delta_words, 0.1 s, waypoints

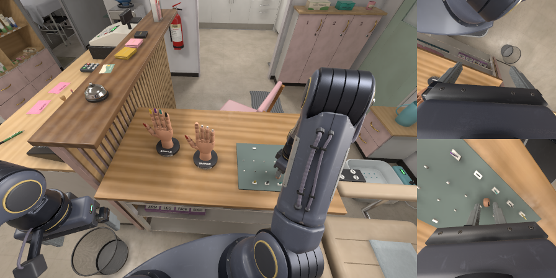R 313 684 398, 0 100 0, -75 0 -67, 29. L -274 446 103, 0 100 0, -96 0 -27, 110. Camera 738, 0 76 65, 100 0 0

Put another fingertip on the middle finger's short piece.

R down 27 away 1 cw 1 L right 0
